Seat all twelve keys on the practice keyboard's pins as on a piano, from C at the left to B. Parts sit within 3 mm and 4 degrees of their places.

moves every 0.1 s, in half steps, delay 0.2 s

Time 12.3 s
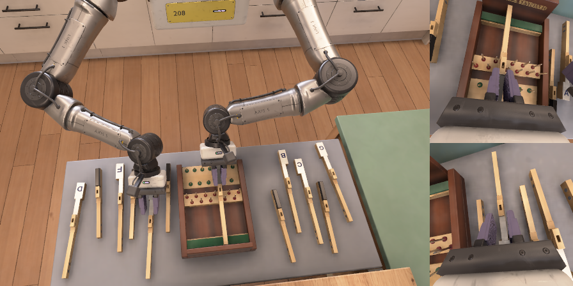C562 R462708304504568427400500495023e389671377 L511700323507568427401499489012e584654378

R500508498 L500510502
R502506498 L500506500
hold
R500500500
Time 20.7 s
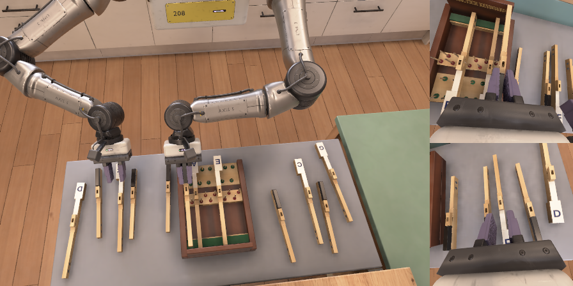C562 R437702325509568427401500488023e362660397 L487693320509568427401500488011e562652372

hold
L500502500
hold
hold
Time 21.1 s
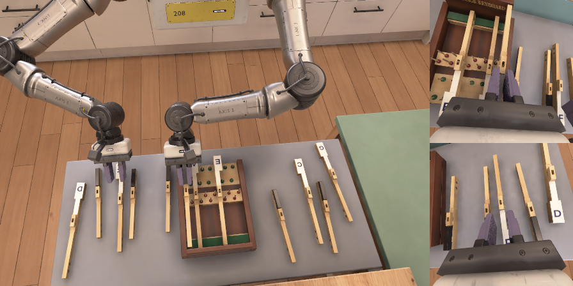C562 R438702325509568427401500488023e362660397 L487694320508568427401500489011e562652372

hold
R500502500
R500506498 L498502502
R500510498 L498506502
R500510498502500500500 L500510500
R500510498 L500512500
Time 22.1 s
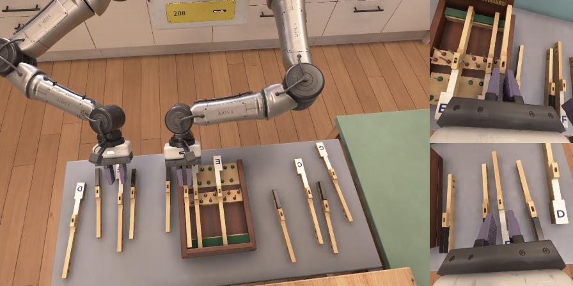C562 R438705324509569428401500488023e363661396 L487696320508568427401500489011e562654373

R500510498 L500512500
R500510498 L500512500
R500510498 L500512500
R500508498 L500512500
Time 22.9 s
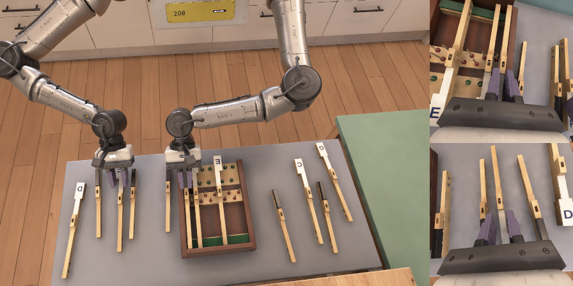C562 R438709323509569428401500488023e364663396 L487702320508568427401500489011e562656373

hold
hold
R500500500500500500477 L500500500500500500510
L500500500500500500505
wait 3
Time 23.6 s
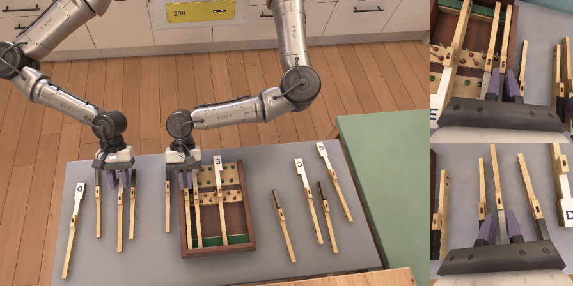C562 R438710323509569428401500488023e364664396 L487703320508568427401500489011e561657373

hold
hold
hold
R500492500 L500492500500500500507
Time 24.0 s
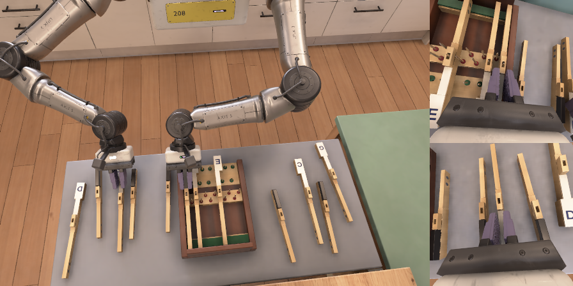C562 R438710323509569428401500488011e364664396 L487703320508568427401500489012e561657373

R500470500 L500472504
R504450500 L504456506
R514438499 L518460505
R534442501 L539472509500498500500
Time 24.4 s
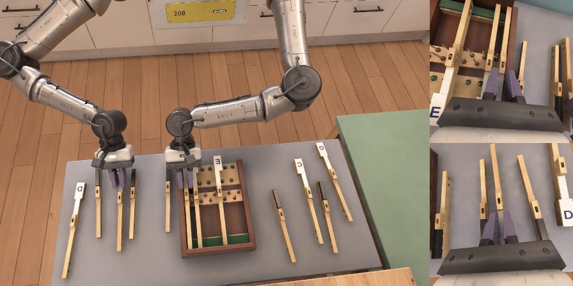C562 R438708323509569428401500488011e364663396 L487700321508568427401500489016e562656373

R566460503 L569486513
R590476503 L593498515500498500500
R602482504 L605502516e594486523
R604482504 L605502518500498500500e594486529
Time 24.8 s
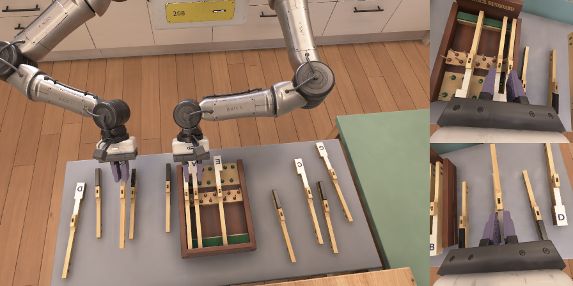C562 R445696323509569428401500488011e367661391 L495693323508568427401499488023e571652374

R602484504500502500500 L601502518500496500500
R602484504 L601504518
R602490506 L603502518
R604494506 L603502518500498500500
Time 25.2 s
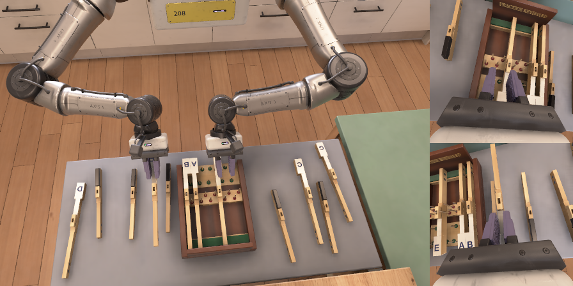C562 R468692324509569428401500488011e385666377 L517694327510568427401499486023e591650380

R604498504 L601504518
R600500504 L599506520502498498500
R588500505 L601506522500496498500
R570502503 L601506522500496500500
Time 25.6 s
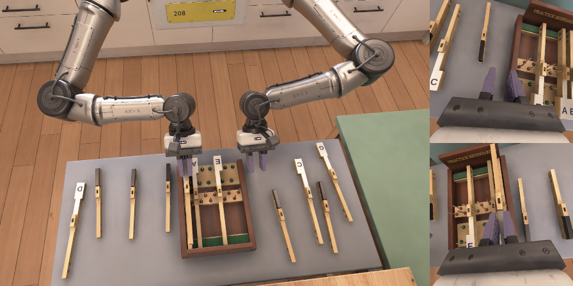C562 R490691325508569428401500489011e406670368 L540694331510568427401499485023e610648392

R542506501 L601508522
R518510499 L601508520500498500500
R504510498 L601506520
R500508500 L599506522500498500500
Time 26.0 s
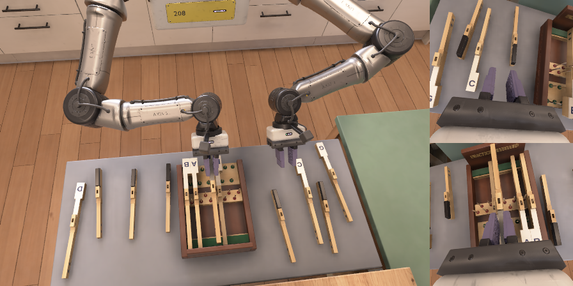C562 R505691326508569428401500489011e421671365 L562696336512568428401500483023e626646408

L601506522e542482580
R502502500 L595510519500498500500e535478571
L581516514e522492556
L560522509500498500500e515502541
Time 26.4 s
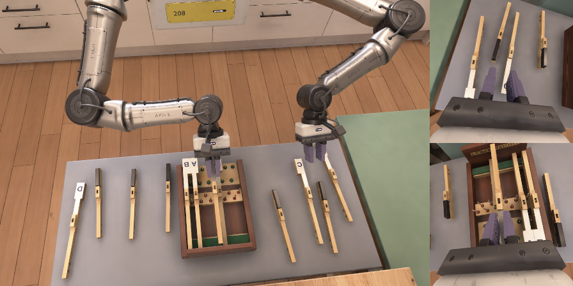C562 R506693326508569428401500489011e421672365 L584697341513568428402500482023e637643426

L532522505e507502519
L512518499
L504512496
hold
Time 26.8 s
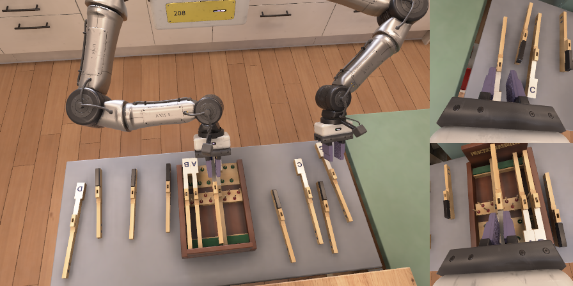C562 R506693326508569428401500489011e422672365 L597701343514568428402500481023e640642435

L500502500
hold
hold
hold
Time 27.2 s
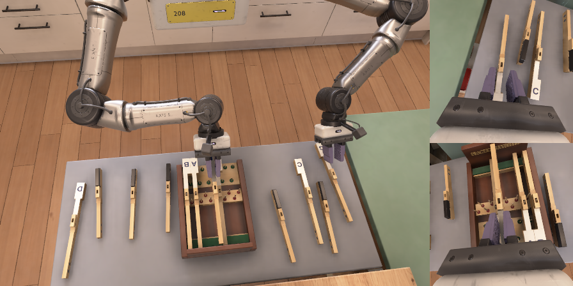C562 R506693326508569428401500489011e422672365 L598703343514568428402500481023e640642435

R500502500 L500502498
R500504500 L500508498
R500508500 L500510498
R500510500 L500510498500498500500
R500510500 L500510498
R500510500 L500510498
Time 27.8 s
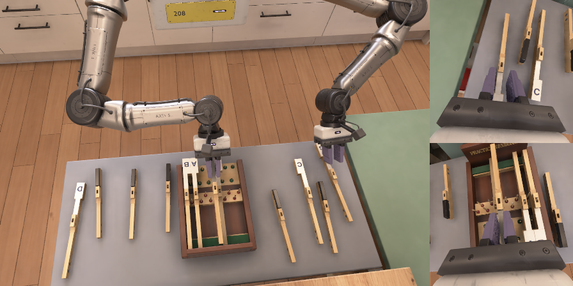C562 R506694326508569428401500489011e422672365 L598704343514568428402500481023e640643434

R500512500 L500510498
R500512500 L500510498
R500512500 L500510496
R500512500 L502510496
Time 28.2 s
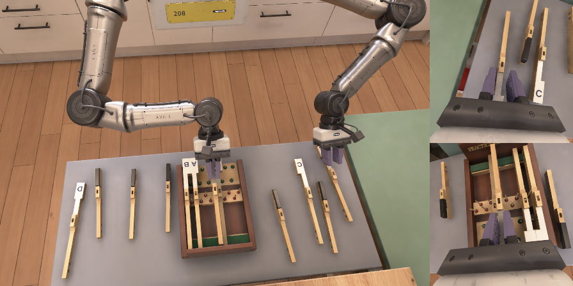C562 R506696326508569428401500489011e421674366 L598707342515568428402500480023e640644433

R500512500 L502510498
R500510502 L500510498
R500510502 L500510498
R500510500 L500510498
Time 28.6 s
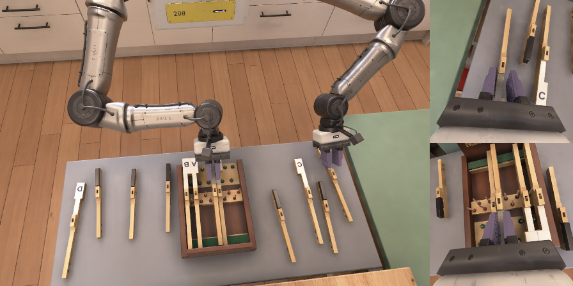C562 R506699326508569428401500489011e421675366 L598709342515568428402500480023e639645433

R500508498 L500508498
hold
R500502500 L500500500
hold
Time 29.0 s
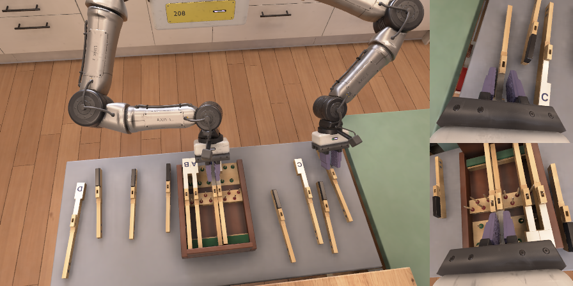C562 R506701326508569428401500489011e421676367 L598711341515568428402500480023e639646432

R500502500500500500510 L500500500500500500477
R500502500500500500505
hold
hold
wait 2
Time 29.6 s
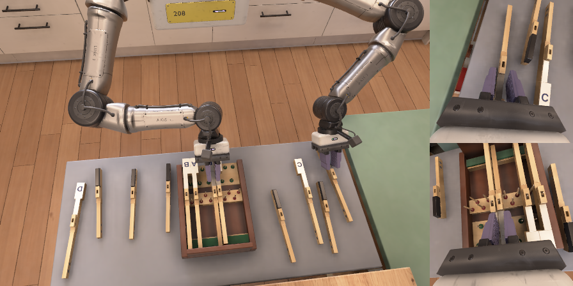C562 R506701326508569428401500489018e421676367 L598711341515568428402500480018e639646432

R500502500500500502507
R500486502 L500482500
R500464506500500500500 L500456500
R484456501 L490440497
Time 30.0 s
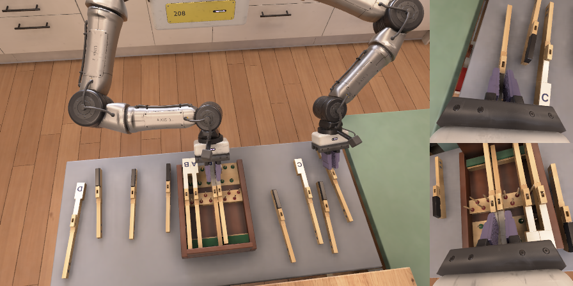C562 R506701326508569428401500489016e421676367 L598711341515568428402500480011e639646432

R460470493 L474438494
R433486485500502500500 L447454488500502500500
R407496479 L415474483500504500500
R394502474500502500500 L395486478500504500500
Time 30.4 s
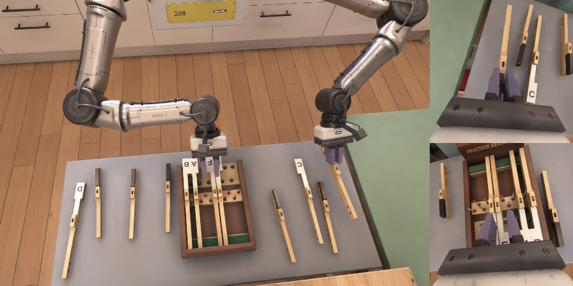C562 R502694326508569428401500489023e417672366 L596700341515568428402500480011e639642432

R390502473500504500500 L389490477500504500500e456506416
R394502476 L391490477500504500500
R396504476500502500500 L393490478498506500500
R393506478 L393492480
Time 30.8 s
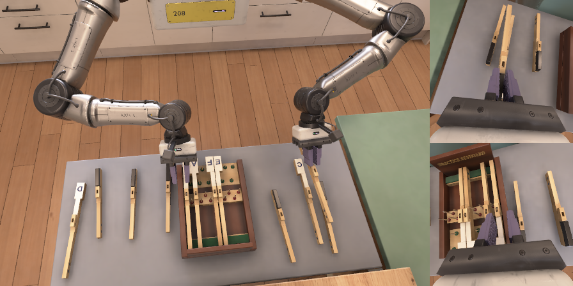C562 R481694321507569428400500491023e398669371 L575696336513568428402500483011e632643417

R391506479500502500500 L391490479500504500500
R391506477500504500500 L391488477500506500500
R391506477 L393488478
R393506480500502500500 L393492480500502500500e417504433
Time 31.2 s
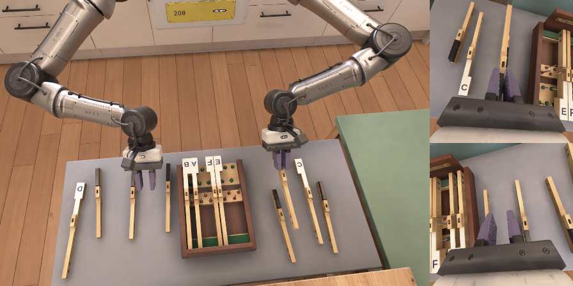C562 R458695316506569428400500492023e379664380 L552693332510568427401500486011e619646400

R393506480500502500500 L391496481500502500500e411502437
R391506477500504500500 L391498481
R391506477 L393498482
R401510480 L399498484
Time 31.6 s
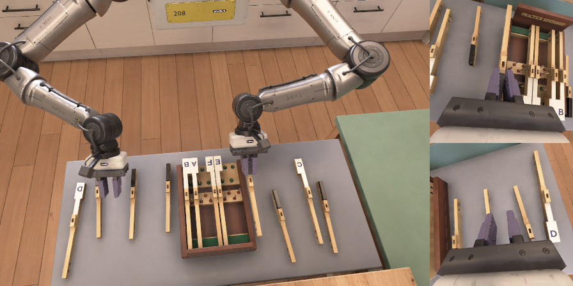C562 R434696311504569428400500494023e366658391 L528692327509568427401500488011e601647385

R415516483498502502500 L407498487
R443520487 L431504489
R473522492 L462510493
R492518495 L486510495
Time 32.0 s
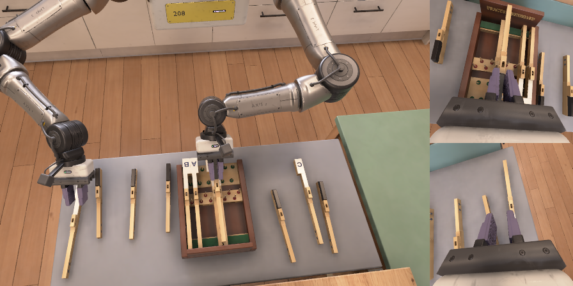C562 R413699306503568427400500496023e358654400 L506691323509568427401500488011e581649376

R498514498 L496508498
L500506500
L500504500
hold
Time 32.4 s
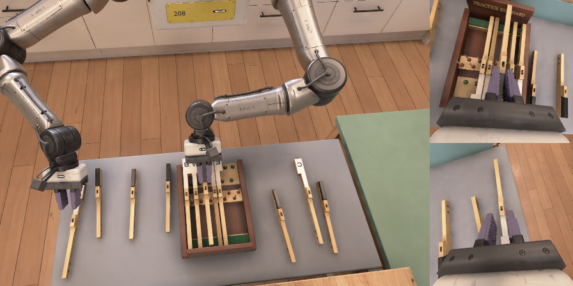C562 R409702305503568427400500496023e357654401 L500693322509568427401500488011e575650374

hold
hold
R500502500 L500502500
R500508498 L500504502
R500510498 L500506502
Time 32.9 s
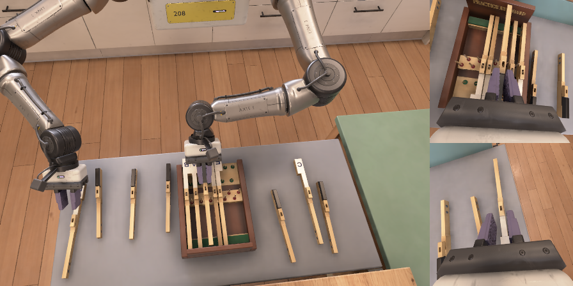C562 R409703305503568427400500496023e357654401 L500694322508568427401500488011e575650374

R502510498 L500510500
R500510498 L500512500
R500510498 L500510500
R500510498 L500510500
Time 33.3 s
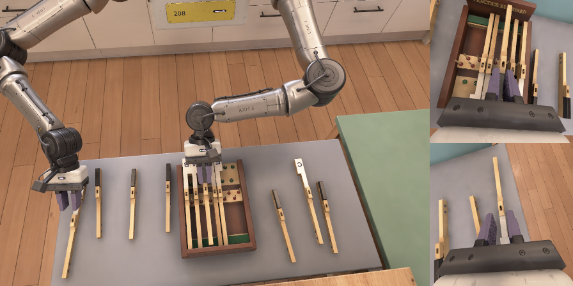C562 R409704305503568427400500496023e358655401 L500695322508568427401500488011e575651375

R500510498 L500512500
R500510498 L500512500
R500510498 L500512500
R500510498 L500510500
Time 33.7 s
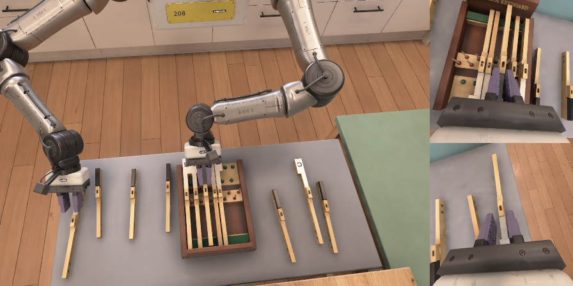C562 R409707304503568427400500496023e358656400 L500698322509568427401500488011e575653375

R500510498 L500510500
R500510496 L500510500
R500510496500500498500 L500512500
R500508498 L500512500
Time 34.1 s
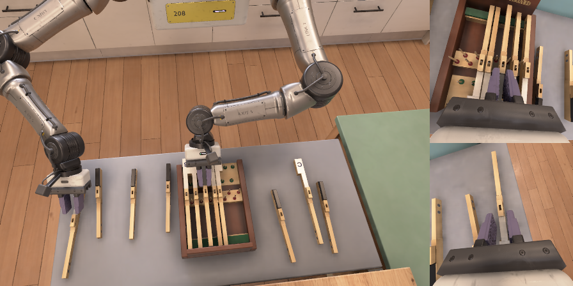C562 R409709304502568427400499496023e359657400 L500700322508568427401500488011e574654375

R500506500 L500508500
hold
hold
R500500498500500500477 L500500500500500500510
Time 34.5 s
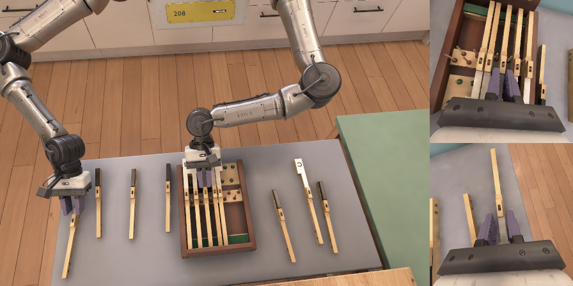C562 R409711303503568427400500496023e359658400 L500703322508568427401500488011e574655375

L500500500500500500505
hold
hold
hold
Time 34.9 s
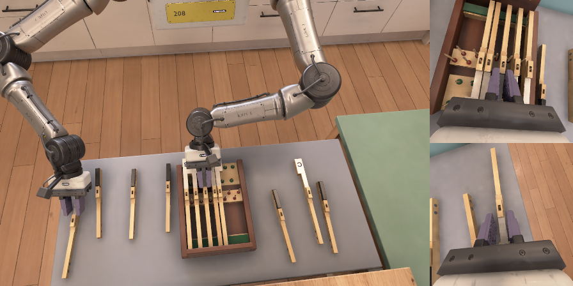C562 R409711303503568427400500496023e359658399 L500703322508568427401500488011e574655375

hold
R500498500
R500480502 L500484502
R500454506 L500462504500500500507
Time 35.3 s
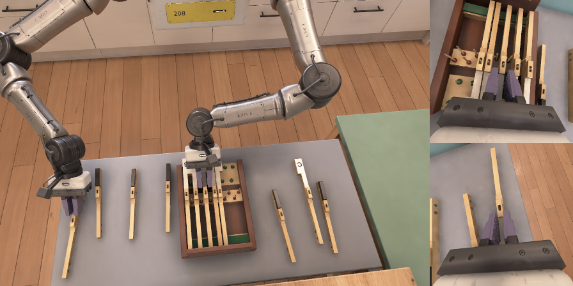C562 R409711303503568427400500496012e359658399 L500703322508568427401500488016e574655375

R509440509 L510456505
R523440512 L526464504
R555456516500498500500 L554480504
R586478523 L582492504
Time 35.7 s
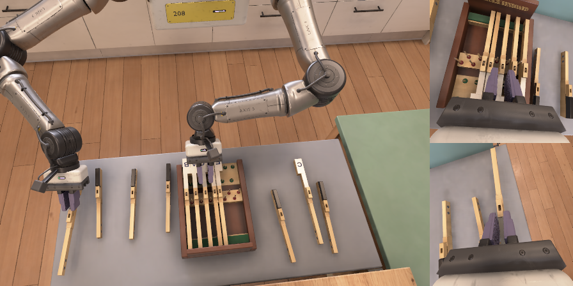C562 R410701304503568427400500496012e358655400 L502695323508568427401500489018e576652375

R606488524500496500500 L598500504
R608490525500496500500 L602502504
R604490524500496500500 L600502504
R604490526 L600504504
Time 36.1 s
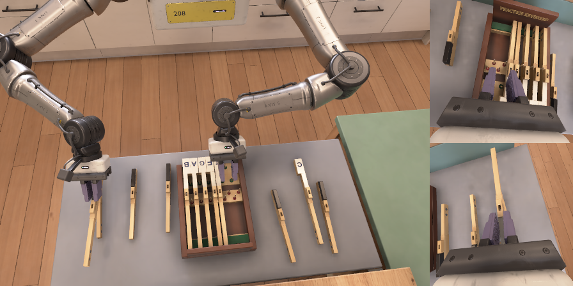C562 R429696310505568427400500494012e362656395 L519694324509568427401500488023e590649380

R606490526500496500500 L602506506e580484552
R608490527 L604506506
R606492524500496500500 L602508506
R606492524 L602510508
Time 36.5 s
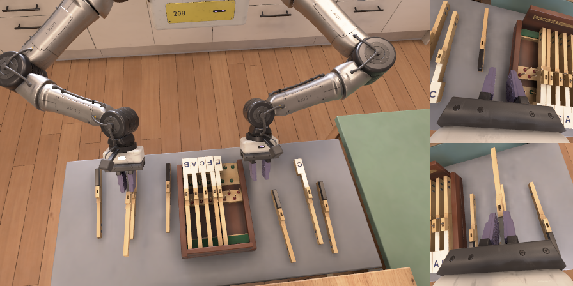C562 R452693316506568427400500491012e373662385 L541695325508568427401500489023e608647390

R607492522500498500500 L600510510
R607492518500498500500 L600510510
R609496515 L588514505
R610498511 L570522501
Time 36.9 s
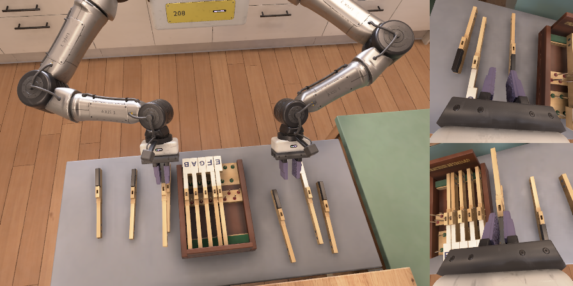C562 R475692321508568427401500490012e390667374 L563697327508568427401500489023e623645404

R608498506 L544524501
R606498506 L520522500
R600498506 L506514498
R592500505 L502508498
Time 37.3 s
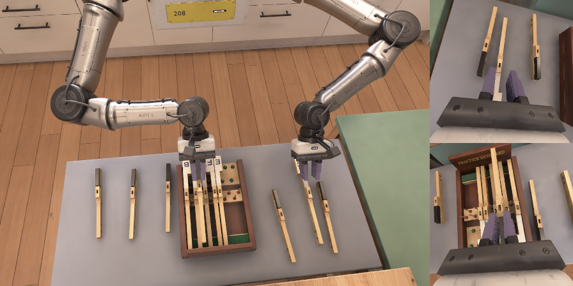C562 R499691323508569428401500489012e412670366 L577701328508568427401500489023e630645414

R566504503 L500504500
R536510501
R514510499
R502508498
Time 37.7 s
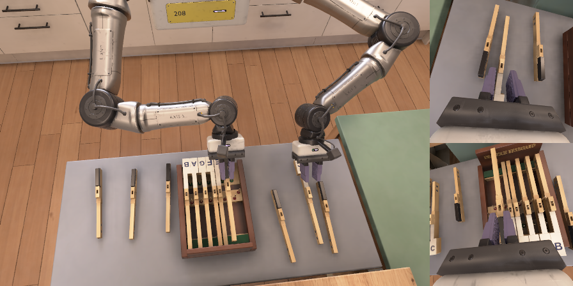C562 R516692324508569428401500489012e431671363 L577703327509568427401500488023e630646414

R500504500
R500504500
hold
hold
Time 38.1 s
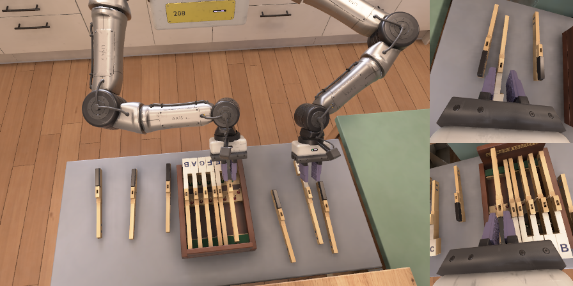C562 R517693324508568428401500489012e433672364 L577703328508568427401500488023e630646414

R500500500
R500502500 L500504498
R500504500 L502508498
R500508500 L502510498
R500510500 L500510498
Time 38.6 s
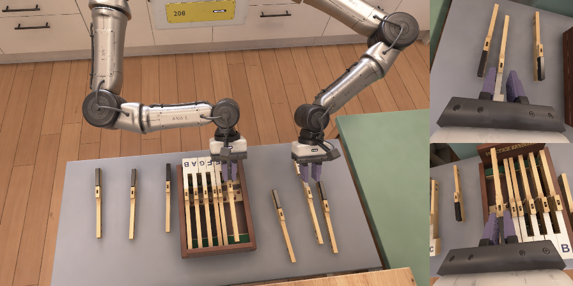C562 R517694324508569428401500489012e433672364 L577703327508568427401500488023e630646414

R500510500 L500510498
R500510500 L500508498
R500512500 L500508498
R500512500 L500510498
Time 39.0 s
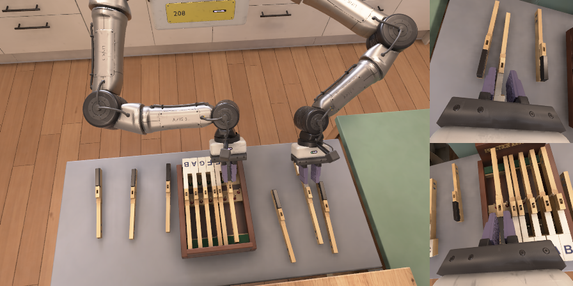C562 R517696324508568428401500489012e432673364 L577706327508568427401500488023e630647414

R500510500 L500510498
R500510500 L500510498
R500512500 L500510498
R500512500 L500510498
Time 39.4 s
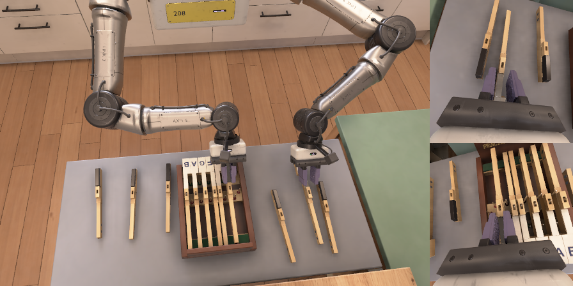C562 R517698324508569428401500489012e432674365 L577708326508568427401500488023e629648413

R500510500 L500508498
R500510500 L500508498
R500510500 L500508498
R500508500 L500508498
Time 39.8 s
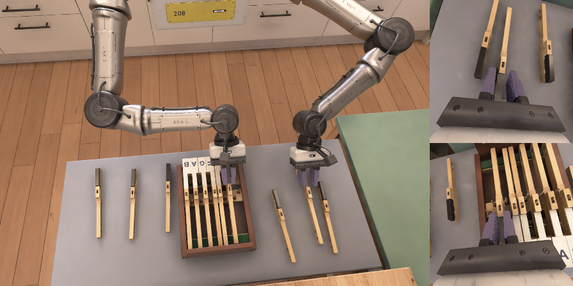C562 R517701324508568428401500489012e432675365 L577710326508568427401500488023e629649413

hold
hold
R500500500500498500510 L500500500500500500477
R500500500500500500504
